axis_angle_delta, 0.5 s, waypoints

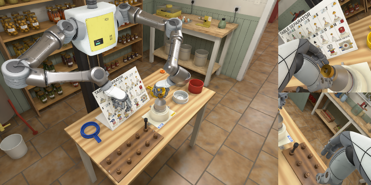R 547 -234 281, 0 0 -100, 90 43 1, 48, tips 13 19 134, 25 83 135, 7 83 135, -11 43 71. L 576 88 190, 0 1 -100, 93 37 1, 35, tips 14 -25 134, 25 -75 135, 7 -77 136, -11 -47 60. Base. Camera 1124 -687 971, -54 56 -63, 72 69 -1

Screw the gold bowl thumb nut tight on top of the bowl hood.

right position: 0.0 0.0 0.0; rotation: -0.96 -0.26 -0.14 0.1; gripper: 4.8; thumb: 0.0 -0.1 0.0; middle: 0.0 0.1 0.0; ring: 0.0 0.1 -0.1
left position: -0.1 0.2 0.0; rotation: -0.01 0.00 1.00 56.4; gripper: 3.7; thumb: 0.0 0.0 0.0; index: 0.1 -0.2 0.0; middle: 0.0 0.0 0.0; ring: 0.0 0.3 1.0
base: 0.1 0.0 0.0
